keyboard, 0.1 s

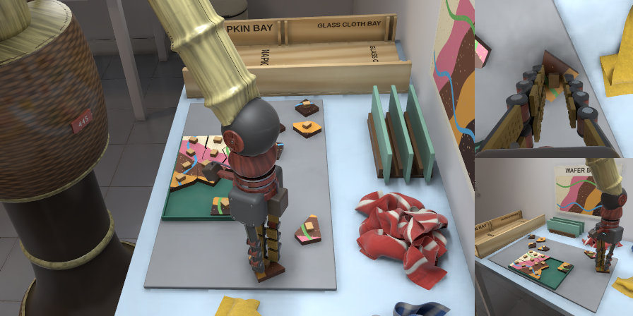R -19 724 607, 0 100 0, -48 0 -88, 22. Camera 768, -6 64 77, 100 9 0

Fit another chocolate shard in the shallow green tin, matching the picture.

> x11
